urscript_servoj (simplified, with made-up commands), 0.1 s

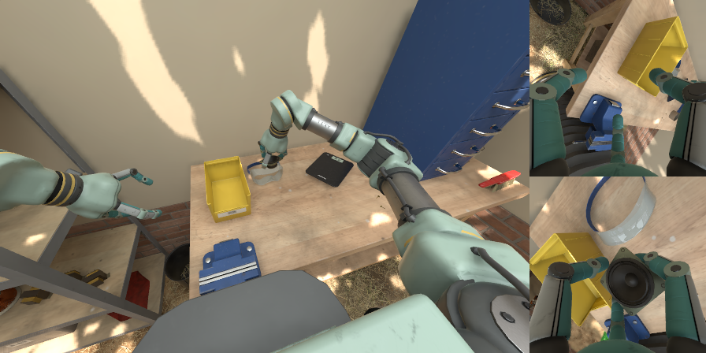R joints 76 35 -64 91 -147 110 -10, 615 -186 176, 31 12 -94, -86 -39 -33, 38, tips 0 -22 144, 26 14 145, -26 14 145. L joints 76 60 -62 128 -126 92 18, 469 201 231, 39 -37 -85, 83 -27 50, 92, tips 0 54 146, 46 -27 147, -47 -27 147. Torso joints 441. Camera 106 -23 601, 69 -20 -69, -28 -96 0
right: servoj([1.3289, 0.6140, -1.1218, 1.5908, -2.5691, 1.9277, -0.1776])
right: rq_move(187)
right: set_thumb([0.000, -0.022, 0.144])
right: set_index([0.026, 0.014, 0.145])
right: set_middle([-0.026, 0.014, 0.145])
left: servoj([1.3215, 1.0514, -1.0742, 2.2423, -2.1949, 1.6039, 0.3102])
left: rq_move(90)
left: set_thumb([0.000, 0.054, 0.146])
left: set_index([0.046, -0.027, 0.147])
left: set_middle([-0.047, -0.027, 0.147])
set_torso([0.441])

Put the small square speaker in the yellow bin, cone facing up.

right: servoj([1.3929, 0.4618, -1.2130, 1.5389, -2.5596, 1.8963, -0.0732])
right: rq_move(195)
right: set_thumb([0.000, -0.021, 0.144])
right: set_index([0.022, 0.012, 0.144])
right: set_middle([-0.022, 0.013, 0.144])
left: servoj([1.3197, 1.0525, -1.0739, 2.2432, -2.1948, 1.6019, 0.3106])
left: set_thumb([0.000, 0.055, 0.147])
left: set_index([0.047, -0.027, 0.147])
left: set_middle([-0.047, -0.027, 0.146])
